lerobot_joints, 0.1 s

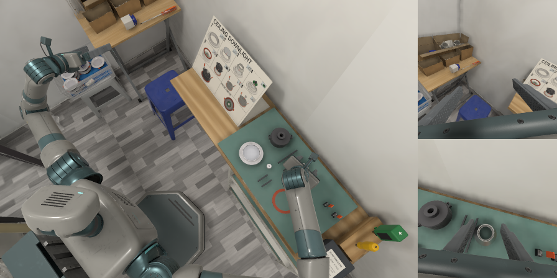R joints 98 56 -99 106 -117 67 62, 727 -356 99, 57 -5 -82, -9 -100 0, 68. L joints -1 70 54 137 66 -99 -119, 457 574 313, 83 24 -51, 45 -82 34, 128. Torso joints 644. Base. Camera 312 -281 1141, 20 27 -94, 69 -72 -6
{"right_j1.pos": 97.7, "right_j2.pos": 56.4, "right_j3.pos": -98.7, "right_j4.pos": 106.3, "right_j5.pos": -117.2, "right_j6.pos": 67.5, "right_j7.pos": 61.6, "right_grip.pos": 53, "left_j1.pos": -1.4, "left_j2.pos": 70.3, "left_j3.pos": 54.4, "left_j4.pos": 136.9, "left_j5.pos": 65.8, "left_j6.pos": -99.2, "left_j7.pos": -119.1, "left_grip.pos": 100, "t1.pos": 643.9, "forward.pos": 0.0, "left.pos": 0.0, "turn_left.pos": 0.0}

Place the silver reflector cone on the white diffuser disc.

{"right_j1.pos": 96.3, "right_j2.pos": 56.4, "right_j3.pos": -98.9, "right_j4.pos": 106.4, "right_j5.pos": -118.6, "right_j6.pos": 66.6, "right_j7.pos": 62.4, "right_grip.pos": 53, "left_j1.pos": -1.4, "left_j2.pos": 70.4, "left_j3.pos": 54.4, "left_j4.pos": 136.9, "left_j5.pos": 65.8, "left_j6.pos": -99.2, "left_j7.pos": -119.1, "left_grip.pos": 100, "t1.pos": 643.8, "forward.pos": -0.1, "left.pos": 0.1, "turn_left.pos": 0.0}
